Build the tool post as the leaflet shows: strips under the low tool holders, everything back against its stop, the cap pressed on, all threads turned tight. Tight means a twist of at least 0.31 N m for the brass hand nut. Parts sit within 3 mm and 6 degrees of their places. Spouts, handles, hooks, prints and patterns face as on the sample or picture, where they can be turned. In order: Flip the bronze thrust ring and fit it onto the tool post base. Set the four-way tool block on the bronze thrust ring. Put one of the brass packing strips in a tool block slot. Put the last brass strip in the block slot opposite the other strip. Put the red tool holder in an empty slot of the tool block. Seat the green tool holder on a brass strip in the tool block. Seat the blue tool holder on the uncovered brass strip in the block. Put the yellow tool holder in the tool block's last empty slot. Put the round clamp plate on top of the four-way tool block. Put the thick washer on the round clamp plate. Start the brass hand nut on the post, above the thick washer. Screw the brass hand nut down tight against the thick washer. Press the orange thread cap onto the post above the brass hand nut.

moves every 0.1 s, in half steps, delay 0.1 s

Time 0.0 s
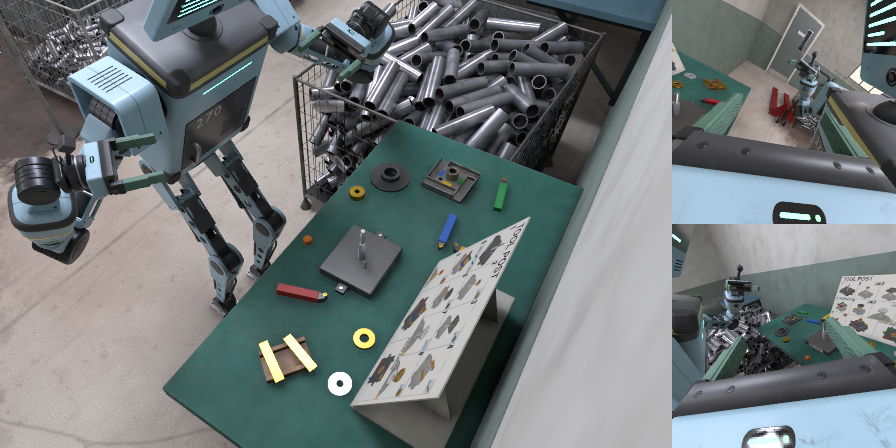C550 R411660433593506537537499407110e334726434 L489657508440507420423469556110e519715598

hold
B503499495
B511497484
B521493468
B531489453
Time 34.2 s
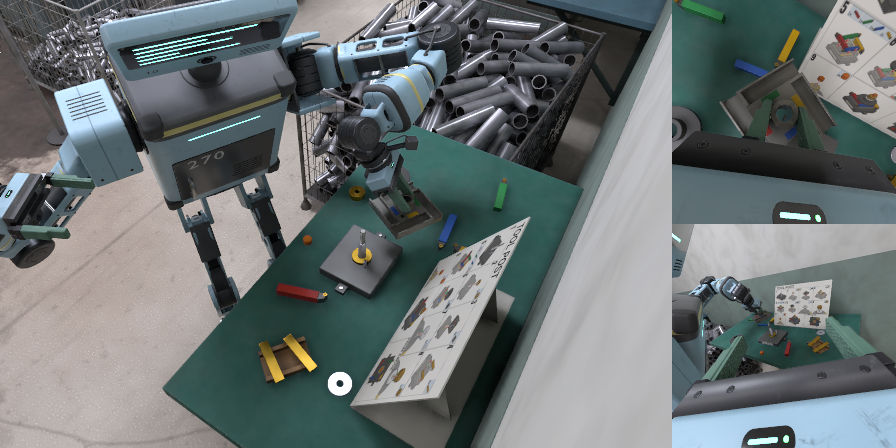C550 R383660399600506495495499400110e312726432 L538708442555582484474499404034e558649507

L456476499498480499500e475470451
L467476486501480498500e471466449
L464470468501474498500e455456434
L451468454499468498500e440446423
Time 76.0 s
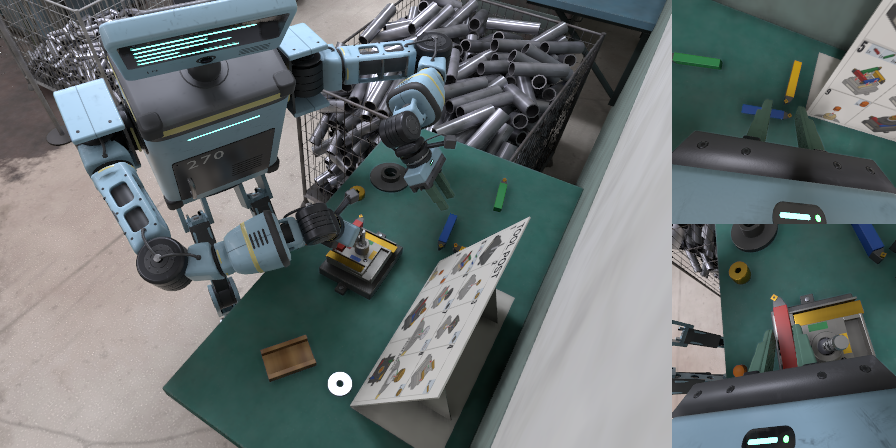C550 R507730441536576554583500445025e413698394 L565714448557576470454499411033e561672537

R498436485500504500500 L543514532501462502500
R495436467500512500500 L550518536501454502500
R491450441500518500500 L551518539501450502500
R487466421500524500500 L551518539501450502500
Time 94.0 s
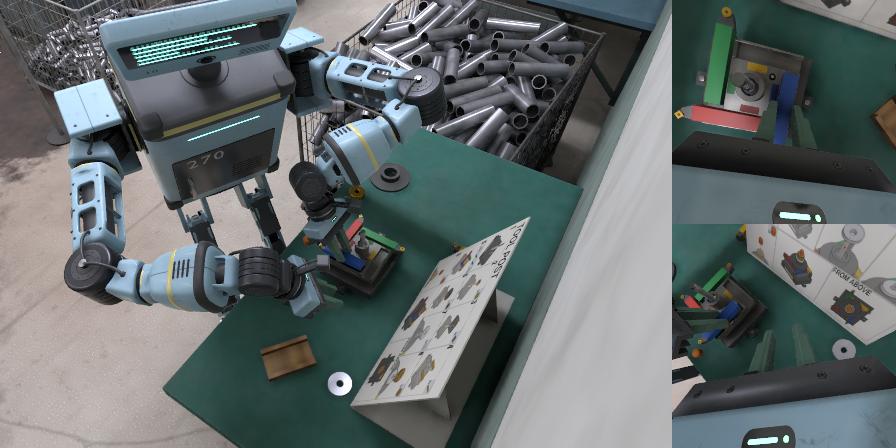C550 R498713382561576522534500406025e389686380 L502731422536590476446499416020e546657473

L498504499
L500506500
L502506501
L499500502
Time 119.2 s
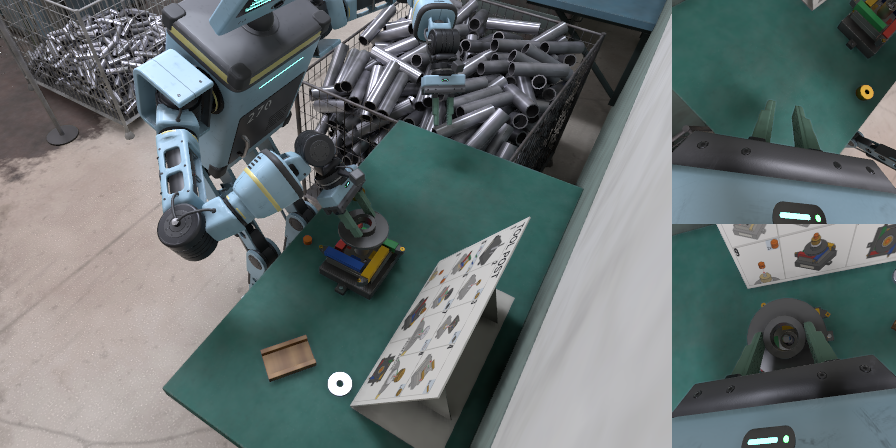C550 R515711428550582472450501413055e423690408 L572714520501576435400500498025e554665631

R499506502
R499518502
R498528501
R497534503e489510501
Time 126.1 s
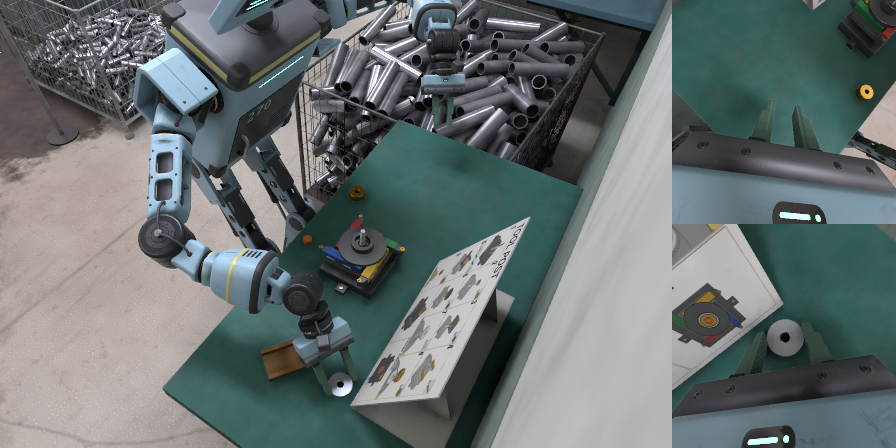C550 R499746349533576445413501450049e410699409 L572714520501576435400500498025e554665631

R501442504e492474491
R505432518500496500500e488470490
R506432535500492500500
R511442560500488500500
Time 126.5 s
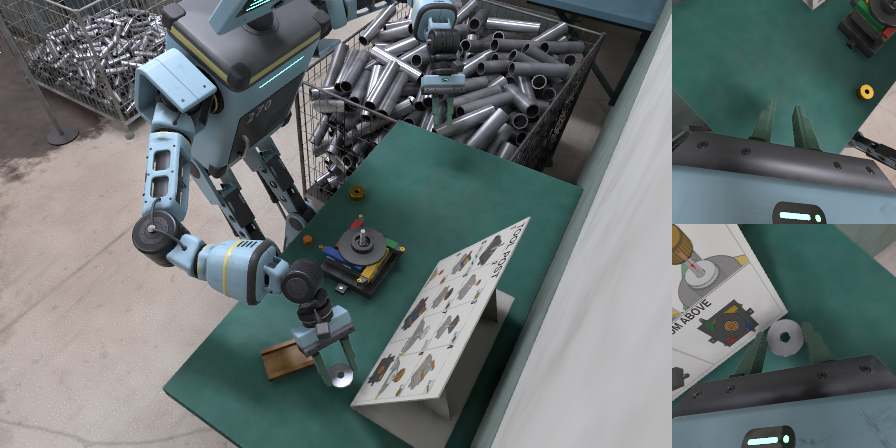C550 R500734351534576445414501449049e409694407 L572714520501576435400500498025e554665631

R515456580500484500500
R518468591500482500500
R519474596500482500500
R520476598502482501500
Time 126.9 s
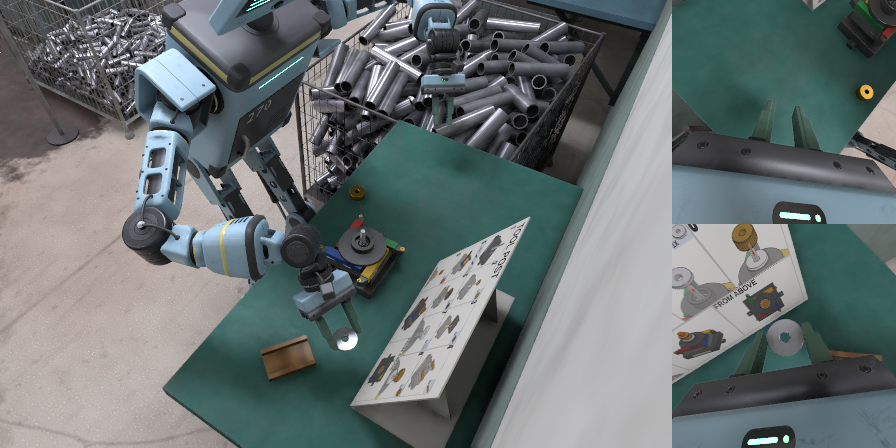C550 R503724367540576449420501440049e405691407 L572713520501576435400500498025e554665631

R520476598502482501500
R520474598500480500500e509492499
R518476600500480500500e513492498
R518474600500480500500e521496500
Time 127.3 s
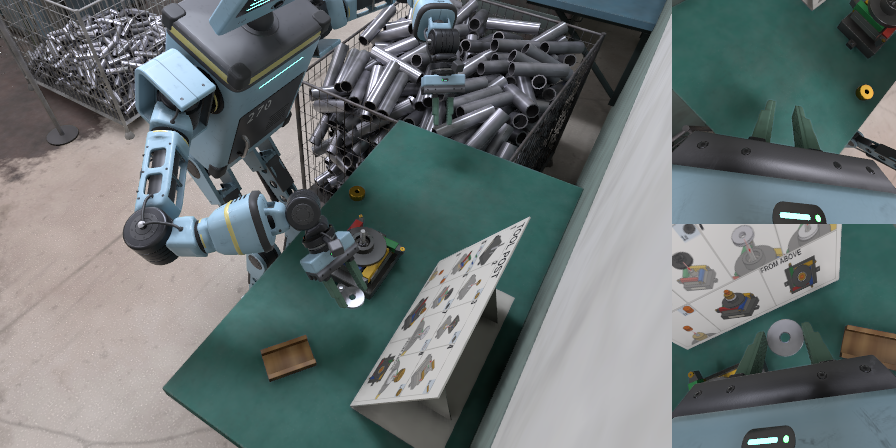C550 R507718388546576455429501429049e406691407 L572714520501576435400500498025e554665631

R520476598502482501500e529500501
R521474596502482501500
R519478596500482500500
R516476584500484500500
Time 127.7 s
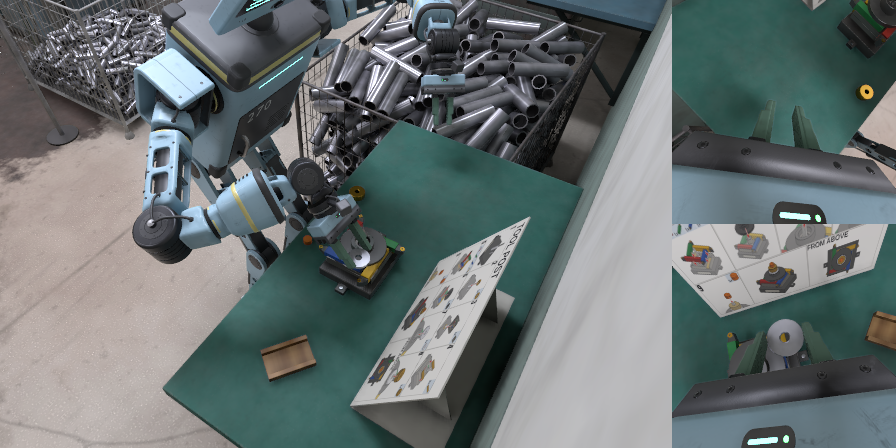C550 R511713410552577462440501420049e412690407 L572714520501576435400500498025e554665631

R512484571500486500500
R510496551500490500500
R507510533500492500500
R503518518
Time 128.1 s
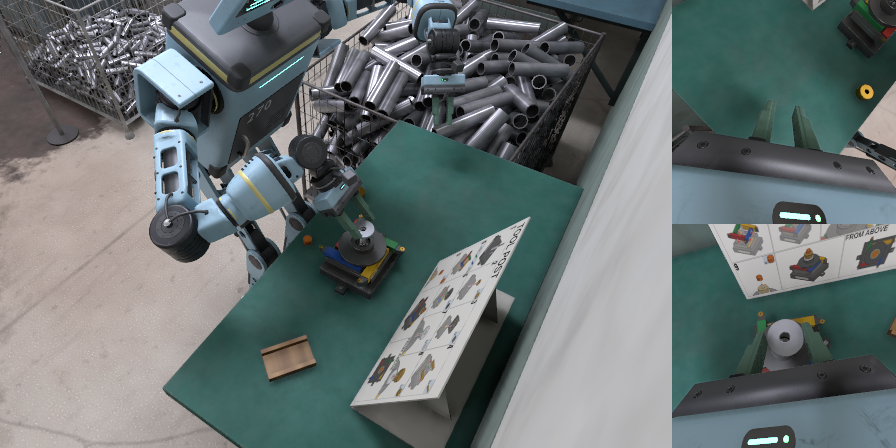C550 R514710426556576467449501414049e420691408 L572714520501576435400500498025e554665631

R502518507
R500512500
hold
hold
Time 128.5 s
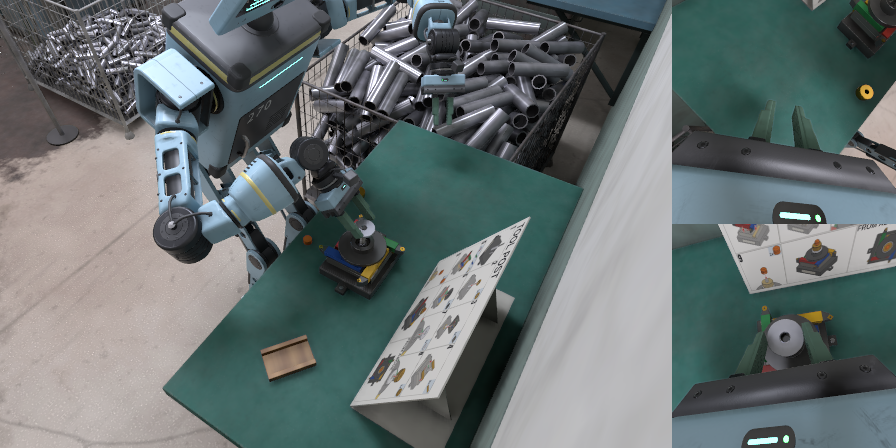C550 R515713428556576468450501413049e420693408 L572714520501576435400500498025e554665631

hold
R499500502
hold
R498502501
R498504499
R500506500
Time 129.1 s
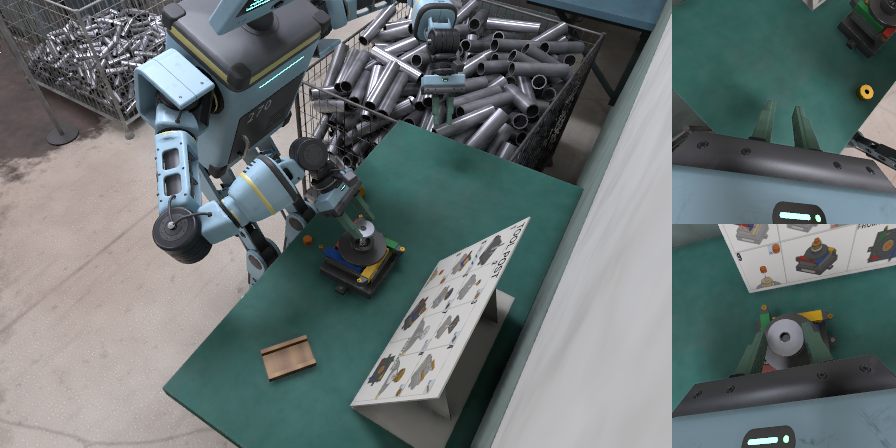C550 R514714428556576468450501413049e420693408 L572714520501576435400500498025e554665631

R500510500
R500510500
R500510500
R500510500
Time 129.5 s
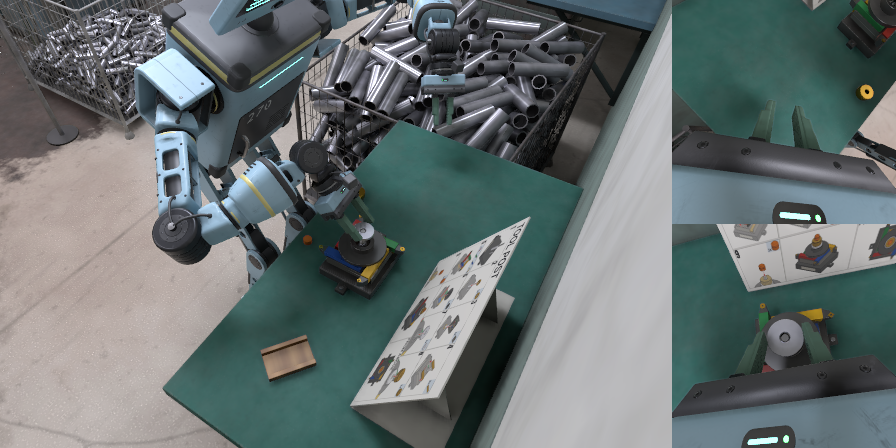C550 R515716428556576468450501413049e419694408 L572714520501576435400500498025e554665631

R500512500
R500510500
R500510500
R500510500
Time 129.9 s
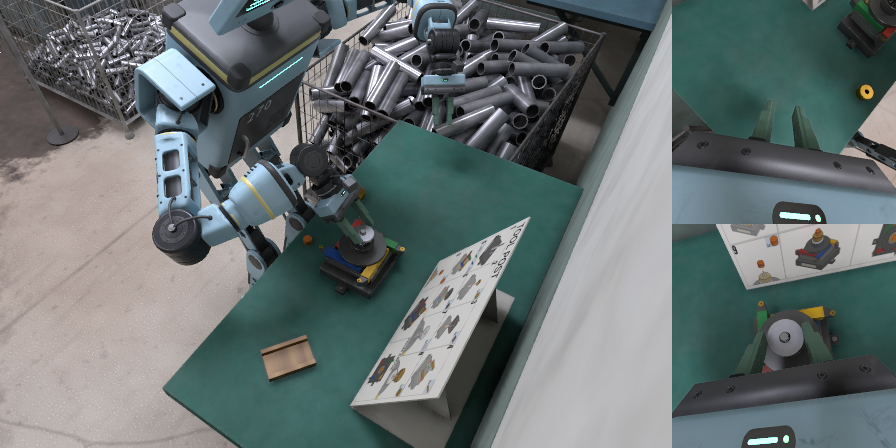C550 R515718428556576468450501413049e419695409 L572714520501576435400500498025e554665631

R500510500
R500510500
R500510500
R500510500e496496499
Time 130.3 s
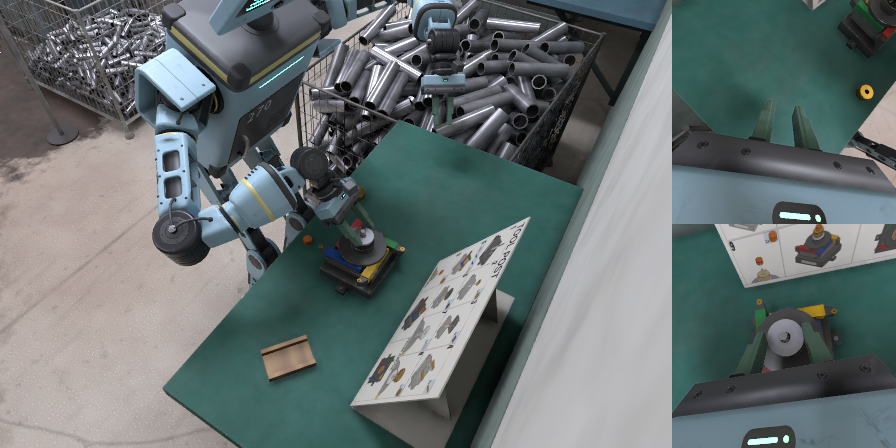C550 R515721428556576468450501413049e418696409 L572714520501576435400500498025e554665631

R500510500
R498510499
R498512499
R500508500
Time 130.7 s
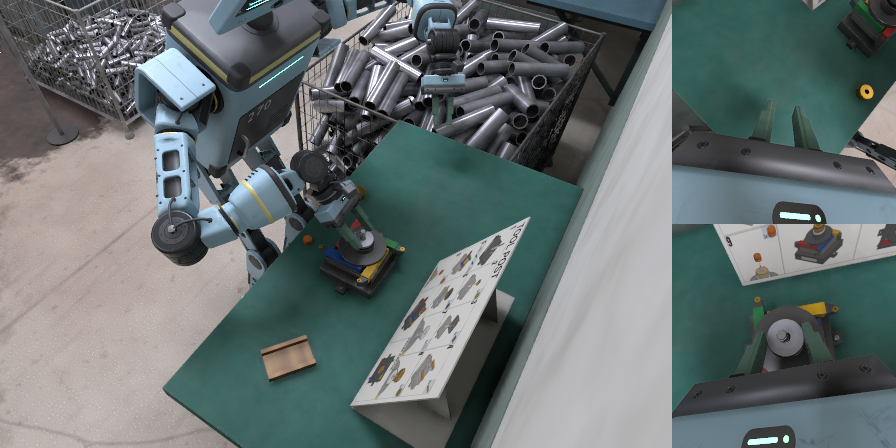C550 R514723428556576468450501413049e418696409 L572714520501576435400500498025e554665631

R500506500
R500504500500500500510
hold
R500502500
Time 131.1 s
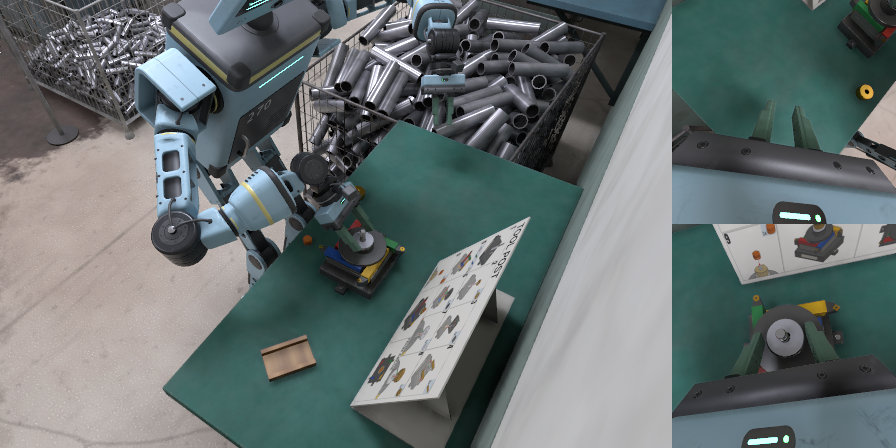C550 R514724428556576468450501413059e417697409 L572714520501576435400500498025e554665631

hold
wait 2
R500490500
R500478500
R502460501
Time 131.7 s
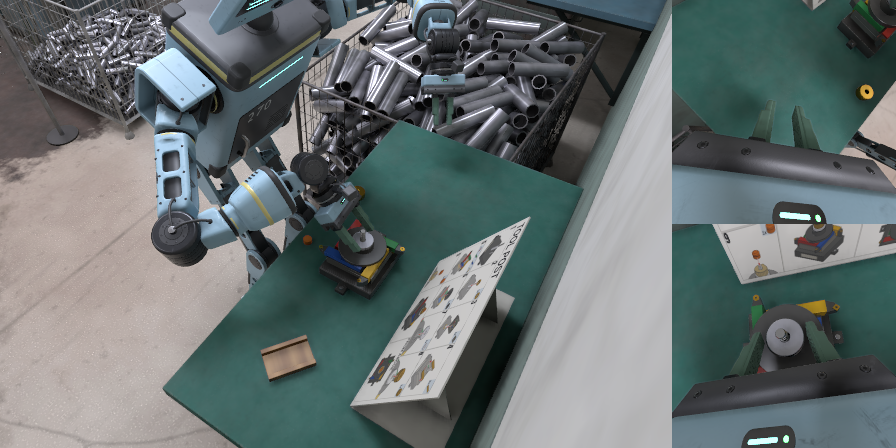C550 R514724428556576468450501413059e417697409 L572714520501576435400500498025e554665631

R501444502
R501440511501496502500
R500448519503490505500
R499470529505484510500
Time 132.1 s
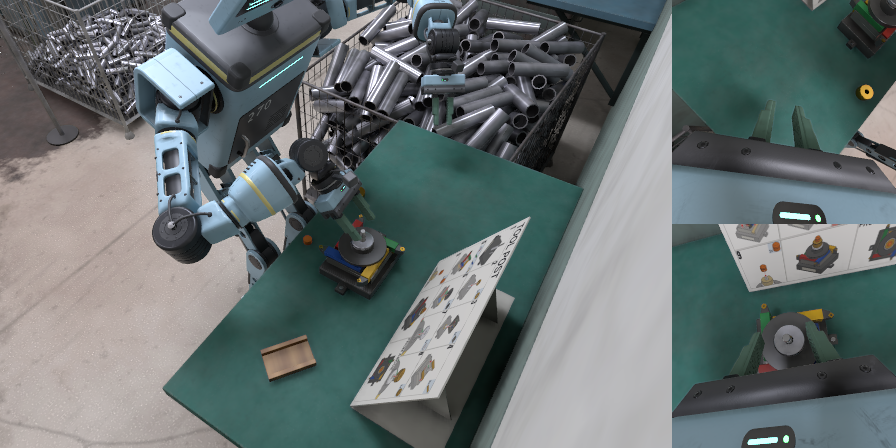C550 R515713429556577469451501413059e420692408 L572714520501576435400500498025e554665631

R500492540507480512500
R501512551505476516500
R501524559505472518500
R500528561507470519500
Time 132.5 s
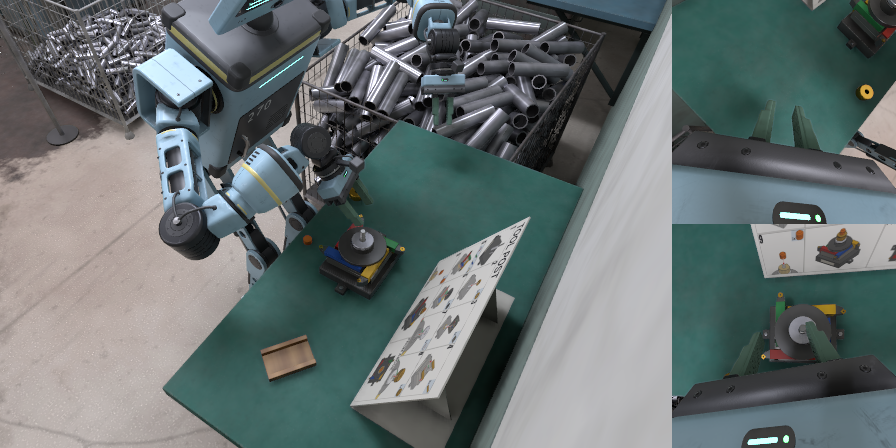C550 R515710437553583481465501406059e425690409 L572714520501576435400500498025e554665631

R498528560505470518500
R498528562502470520500
R498528562502470521500e540498512
R498528560502470521500
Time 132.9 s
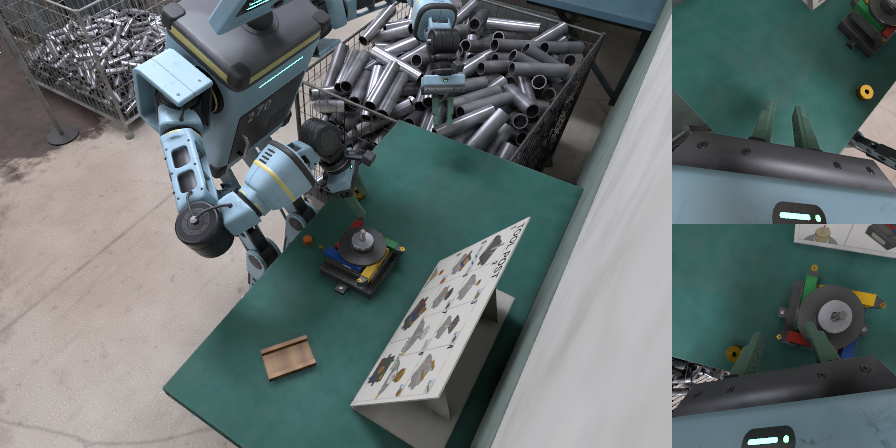C550 R515716451543590494487500401059e432692411 L572714520501576435400500498025e554665631

R497528558500470519500
R497528558500470519500
R497526558498470520500
R497526558496470520500
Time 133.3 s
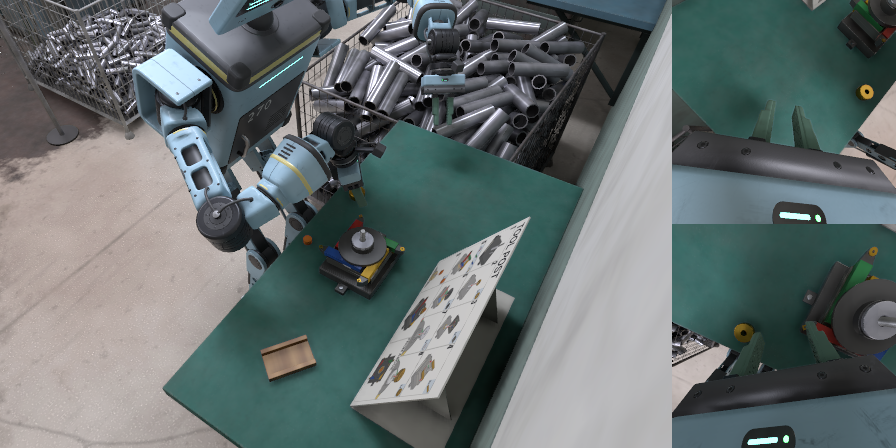C550 R514722464529596503509501400059e442692415 L572714520501576435400500498025e554665631

R497526558494470519500
R498528556494470519500
R496526555494472519500
R497522549493474517500
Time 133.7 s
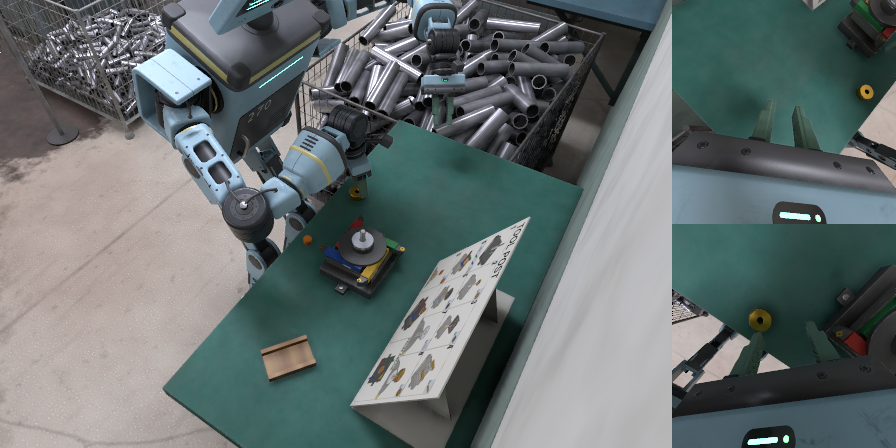C550 R514728476513599504532500405059e453693422 L572714520501576435400500498025e554665631

R498522541494476513500e539486529
R499526531495482509500e528480517
R499528518496490507500e519492514
R500528508499496504500e508506509
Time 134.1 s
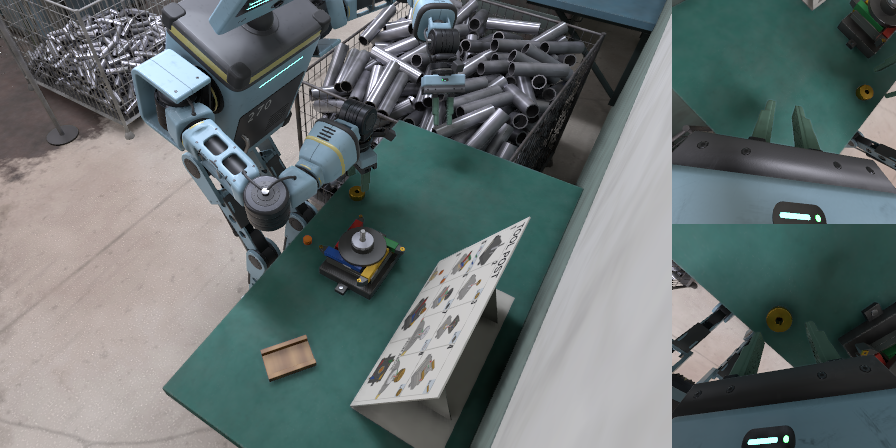C550 R513734486502600501548500412059e462690428 L572714520501576435400500498025e554665631

R499522504500498500500
R500514500
R500504500
hold
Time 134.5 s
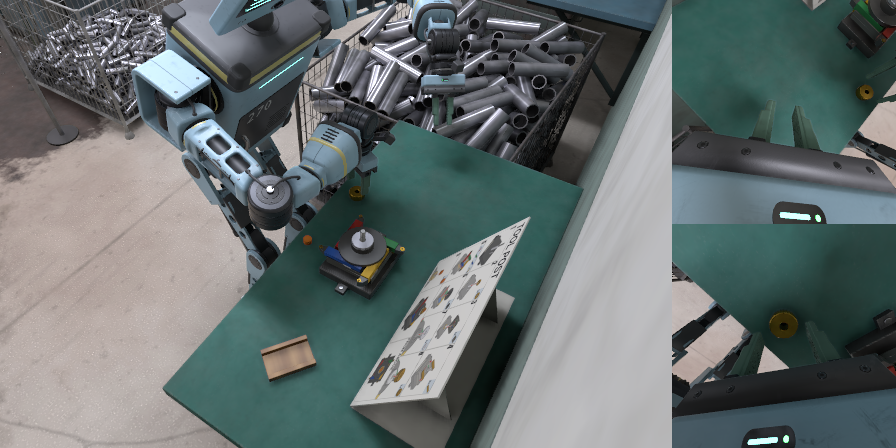C550 R513738487501600500550500413059e463692429 L572714520501576435400500498025e554665631

hold
R500508500
R500518500
R500528500
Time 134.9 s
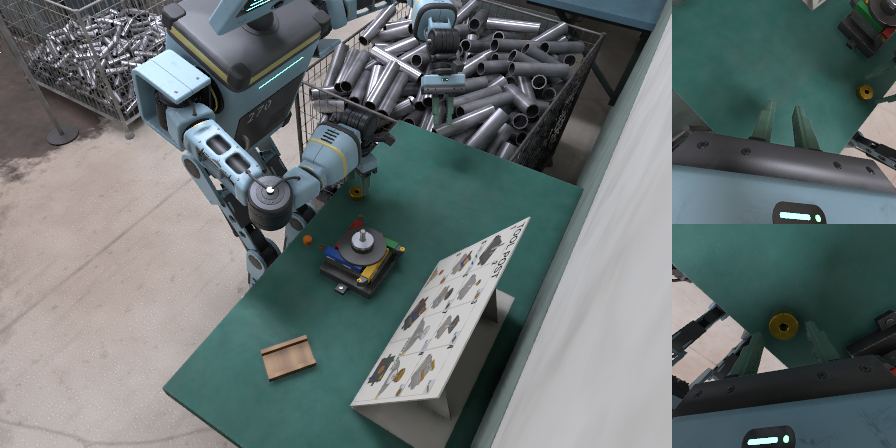C550 R513740487501600500550500413059e463692429 L572713520501576435400500498025e554665631

R500534500502500501500
R500532500
R500522500
R499512502
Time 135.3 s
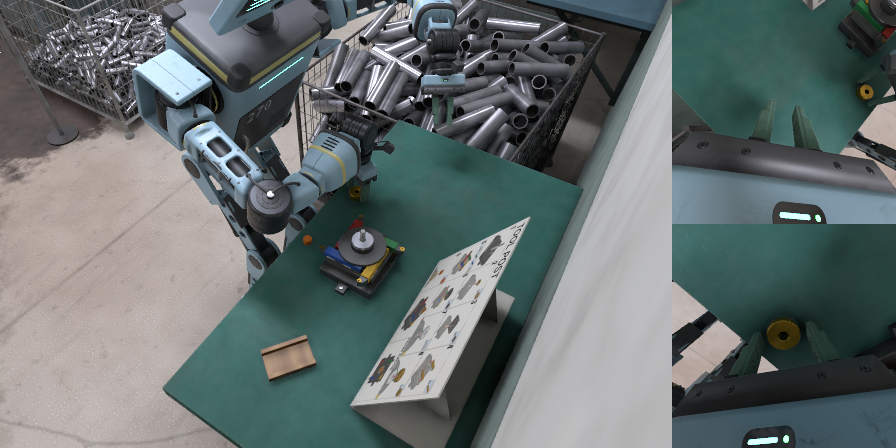C550 R513746487500600501550501413059e462696430 L572714520501576435400500498025e554665631

hold
R500500500
R500498500500500500460
R500498500500500500460
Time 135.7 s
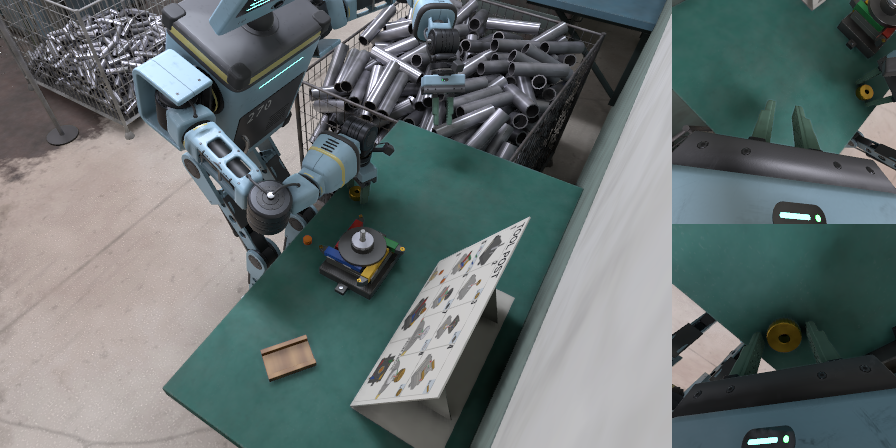C550 R513747487500600501550501413059e462696430 L572714520501576435400500498025e554665631

R500500500500500500460
R500500500500500500490
R500500500500500500490
R500500500500500500490
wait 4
R500490500
R500476500
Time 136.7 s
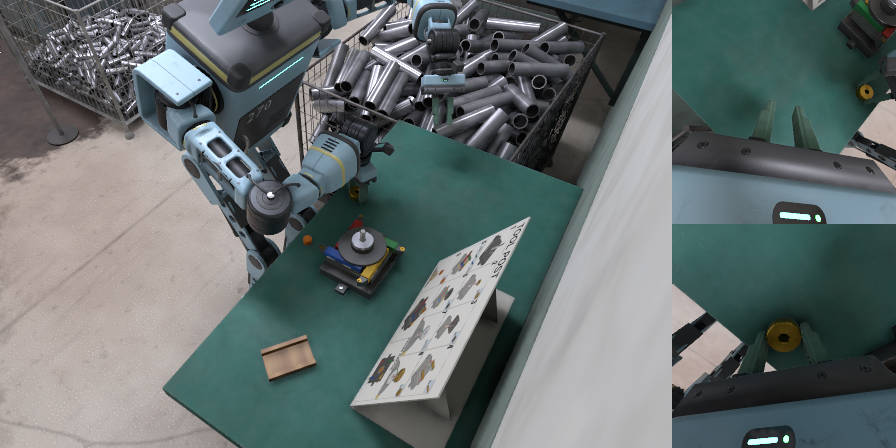C550 R513747487500600501550501413045e462696430 L572714520501576435400500498025e554665631

R501454498
R500434494500498500500
R502422480500492500500
R501422463500484500500
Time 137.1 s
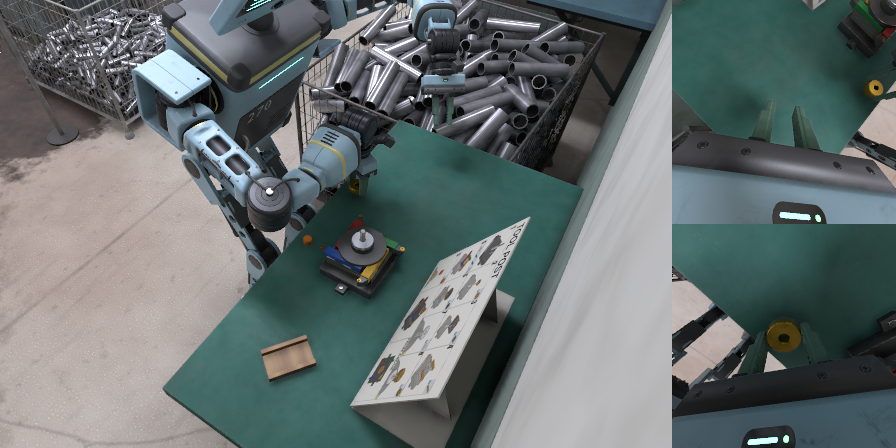C550 R513738486501600501550501414045e462692429 L572714520501576435400500498025e554665631

R500438444500474500500
R500458431499468502500
R501470423499466502500e463454464
R502470419498464499500e459452464
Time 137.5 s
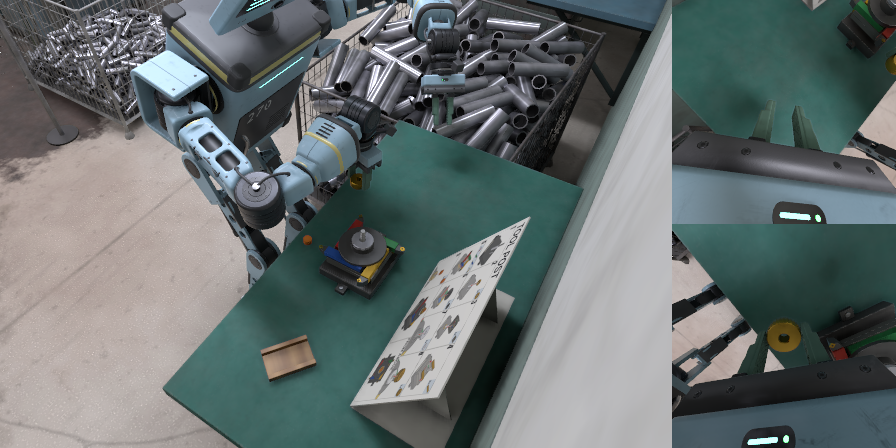C550 R513725475500600501565501424045e458684423 L572714520501576435400500498025e554665631

R502470417498464499500e459468469
R502472419500464500500e462480474
R502472419500462500500
R502470419500462500500
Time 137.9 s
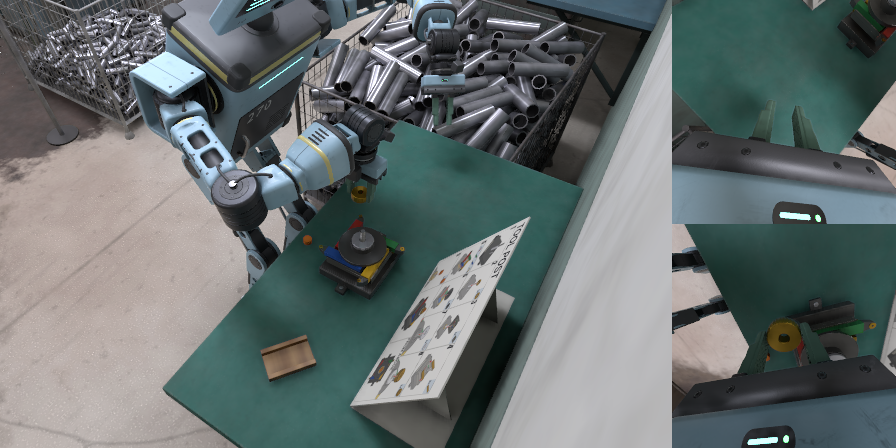C550 R513719458500600501583500444045e449676416 L572714520501576435400500498025e554665631

R500472418500464500500
R501472421500464500500
R501474429500466500500
R502480440498470499500
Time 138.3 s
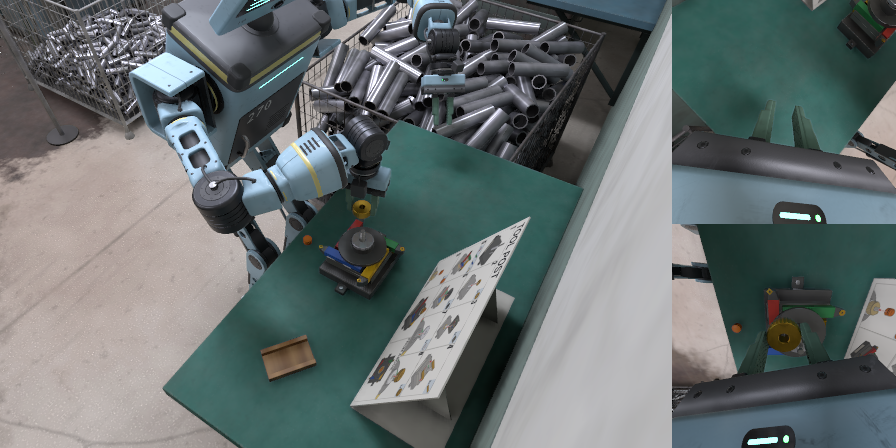C550 R513712440501600501595500469045e443673412 L572713520501576435400500498025e554665631

R501494454498480499500
R501508471500486500500
R500518485
R499520496
